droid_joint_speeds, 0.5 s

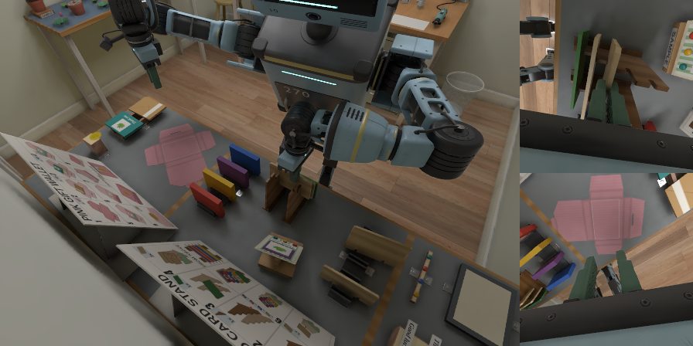R joints 155 76 -93 113 -68 116 73, 381 -409 300, 0 0 -100, -52 -85 0, 28. L joints 129 26 -92 114 98 -90 -11, 421 69 139, 1 2 -100, 99 -16 0, 4. Torso joints 372. Base. Camera 890 210 785, -54 -29 -79, -44 90 -3

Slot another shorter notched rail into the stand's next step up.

[0.00, 0.00, 0.00, 0.00, 0.00, 0.00, 0.00, 0.74, -0.05, 0.06, 0.01, 0.02, -0.02, 0.06, -0.04, 1.00, 0.000, 0.000, 0.000, 0.000]
